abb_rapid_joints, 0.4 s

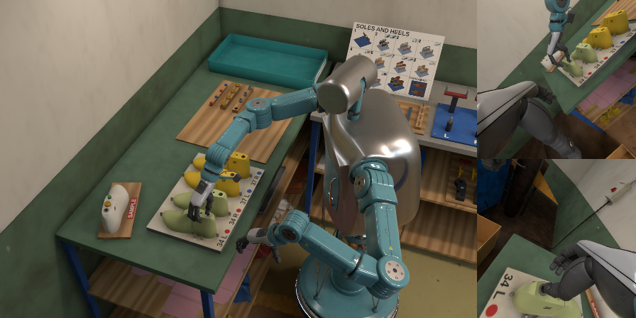R joints 97 -5 -83 56 70 -59 21, 618 122 938, 1 0 -100, 74 67 0, 26, tips 15 27 124, 24 67 125, 6 68 125. L joints 32 79 -3 122 89 -74 4, 450 350 997, 0 0 -100, -87 50 0, 96, tips 15 12 123, 21 -106 124, 4 -106 125. Torso joints 236. Base. Camera 570 1283 2246, -5 -74 -67, -100 10 -3
T_ROB_R: MoveAbsJ [97.2,-4.9,-83.2,55.5,69.9,-58.6,21.3], vmax, fine, tool0;
T_ROB_R: g_MoveTo 25.8;
T_ROB_R: Set_thumb [14.9,26.5,124.2];
T_ROB_R: Set_index [23.9,67.0,125.2];
T_ROB_R: Set_middle [5.9,67.6,125.3];
T_ROB_L: MoveAbsJ [32.3,79.5,-3.0,121.5,88.8,-74.0,3.9], vmax, fine, tool0;
T_ROB_L: g_MoveTo 96.0;
T_ROB_L: Set_thumb [15.2,12.0,123.1];
T_ROB_L: Set_index [21.2,-105.7,124.2];
T_ROB_L: Set_middle [4.1,-106.2,125.3];
Set_torso [236.1];
Set_base [0.0,0.0,0.0];

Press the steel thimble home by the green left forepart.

T_ROB_R: MoveAbsJ [95.6,-5.3,-83.7,54.3,69.6,-57.3,20.6], vmax, fine, tool0;
T_ROB_R: g_MoveTo 25.9;
T_ROB_R: Set_thumb [15.0,26.3,124.2];
T_ROB_R: Set_index [23.8,67.1,125.2];
T_ROB_R: Set_middle [5.9,67.7,125.2];
T_ROB_L: MoveAbsJ [32.8,79.2,-3.5,121.3,88.7,-74.2,3.9], vmax, fine, tool0;
T_ROB_L: Set_thumb [15.2,11.9,123.1];
T_ROB_L: Set_index [21.2,-105.6,124.3];
T_ROB_L: Set_middle [4.1,-106.1,125.3];
Set_base [-0.1,0.0,0.0];
